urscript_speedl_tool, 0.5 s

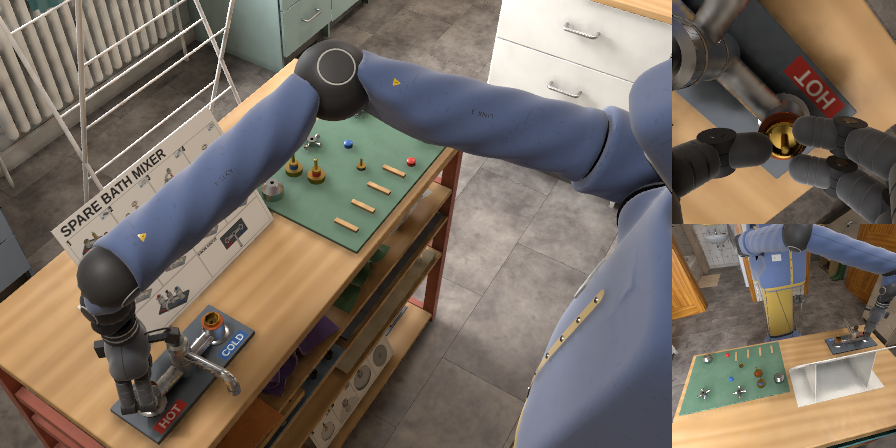R -347 1117 621, 1 100 0, 16 0 -99, 12, tips 0 -20 159, 15 15 160, -15 14 160. Base. Camera 1192, -1 74 67, 100 1 0

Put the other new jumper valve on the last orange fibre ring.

speedl(in_tool([0.009, -0.012, -0.065, 0.00, 0.00, 0.00]), a=5)
rq_move(211)
set_thumb([0.000, -0.008, 0.000])
set_index([0.000, 0.012, 0.000])
set_middle([0.000, 0.014, 0.000])
set_base([0.000, 0.000, 0.000])
